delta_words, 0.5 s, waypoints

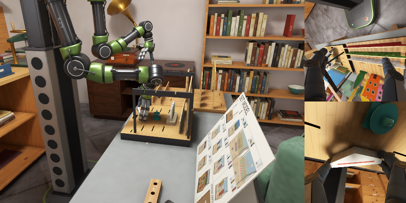R -61 493 1063, -27 96 -7, 22 0 -97, 105, tips 0 -61 146, 12 62 147, -12 60 147. L -35 329 1502, -12 83 -55, 51 53 68, 126, tips 0 75 146, 12 -74 147, -12 -75 147. Base. Camera 529, 0 38 93, 100 0 0

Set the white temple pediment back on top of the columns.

R up 27 near 1 close 15t500514502i500485502m500489501 L right 0t500500500i500500500m500500500 B500500500
